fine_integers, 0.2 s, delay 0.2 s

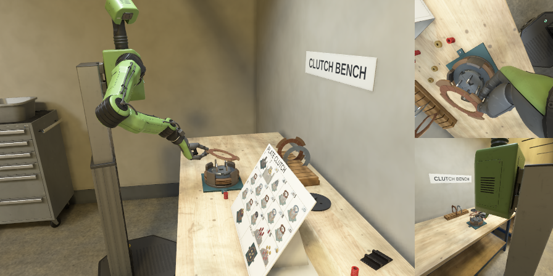R 349 -305 158, 97 18 -18, -17 -5 -98, 0, tips 15 39 124, 24 53 125, 6 52 125, -10 43 56. Base. Camera -6 -1532 646, 27 91 -32, 95 -30 -5
34867,-30459,15778,-14499,11764,-10066,0,1546,3913,12408,2369,5292,12532,634,5180,12504,-1046,4334,5582,0,0,0

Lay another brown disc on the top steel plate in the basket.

33992,-30598,15423,-14140,12550,-10614,0,1297,6067,11436,2152,4359,12145,602,4582,12259,-1045,4342,5584,-1,0,0
